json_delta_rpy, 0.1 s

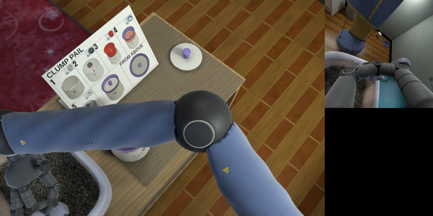R 699 167 306, -75 27 -61, -20 78 59, 0, tips 0 -3 165, 15 -25 119, -15 32 178. Base. Camera 444 -28 1173, 30 -26 -92, -65 -76 0

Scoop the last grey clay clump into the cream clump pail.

{"arm": {"position": {"x": -1.4, "y": 0.4, "z": -7.8}, "rotation": {"roll": -0.4, "pitch": 1.7, "yaw": -0.1}}}
